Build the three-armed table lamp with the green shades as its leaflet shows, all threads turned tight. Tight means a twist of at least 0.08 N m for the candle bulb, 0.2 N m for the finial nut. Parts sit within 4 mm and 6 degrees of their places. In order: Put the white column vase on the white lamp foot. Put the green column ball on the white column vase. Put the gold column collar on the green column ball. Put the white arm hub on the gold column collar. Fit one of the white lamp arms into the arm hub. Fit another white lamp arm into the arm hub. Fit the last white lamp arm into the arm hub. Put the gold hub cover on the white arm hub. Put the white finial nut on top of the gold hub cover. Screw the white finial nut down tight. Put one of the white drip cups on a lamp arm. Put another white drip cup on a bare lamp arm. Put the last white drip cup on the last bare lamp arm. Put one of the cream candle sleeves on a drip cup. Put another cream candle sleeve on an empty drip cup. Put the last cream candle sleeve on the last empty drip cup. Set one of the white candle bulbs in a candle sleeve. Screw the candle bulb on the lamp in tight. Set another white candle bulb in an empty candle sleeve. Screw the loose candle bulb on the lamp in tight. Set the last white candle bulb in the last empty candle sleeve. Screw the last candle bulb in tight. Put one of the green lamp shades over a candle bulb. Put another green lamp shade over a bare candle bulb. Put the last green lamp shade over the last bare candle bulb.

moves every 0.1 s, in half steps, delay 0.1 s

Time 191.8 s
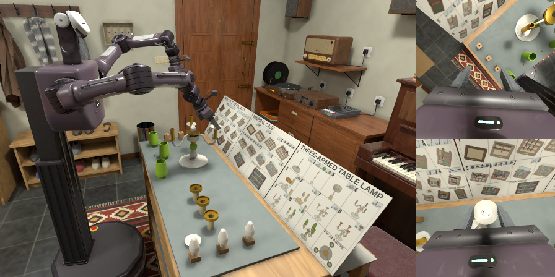C524 R507615546555581520533501406052e434542467 L454586638519598492461500408070e366525649

hold
R498522499
R498542499
R498552496
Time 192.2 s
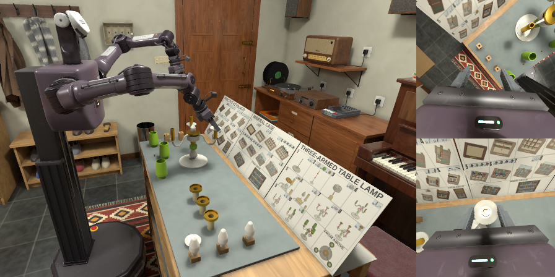C524 R507619546555581520533501406052e435544468 L454586638519598492461500408070e366526649

R500550497e505520509
R498540496e504514511
R497526498500500500517
R497514498
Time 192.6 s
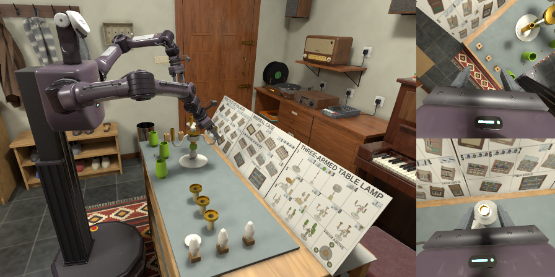C524 R507628546555581520533501406052e436548469 L454586638519598492461500408070e366526649

hold
R497504498
hold
hold
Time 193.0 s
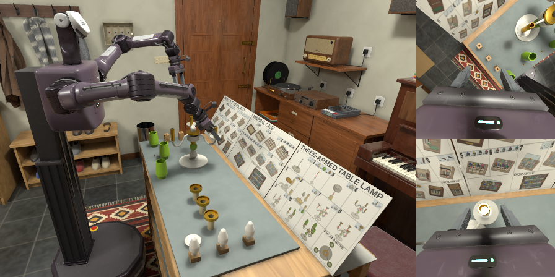C524 R507628546555581520533501406069e436548469 L454586638519598492461500408070e366526649

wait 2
L497500498
hold
R494494495
R483478492
R473462486500500500508
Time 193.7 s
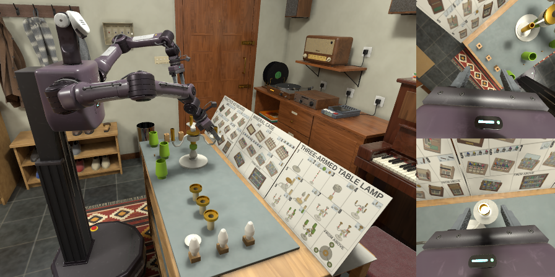C524 R507627545555581520533501406069e436547467 L454586638519598492461500408070e366526649

R462452480
R464460462500498500500
R473486433499494504500e482482438
R480510408495490509500e477492426
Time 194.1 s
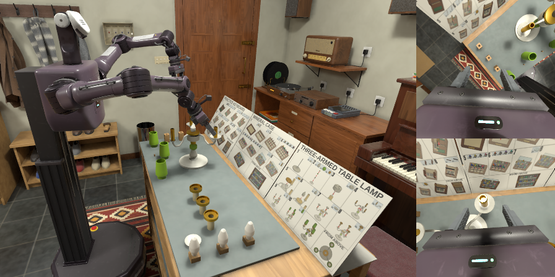C524 R500618539554581521534501406077e432542456 L454586638519598491460500408070e366525649

R482520400496484512500e472500422
R482524400495482513500
R482524400493482512500
R483526401493482512500
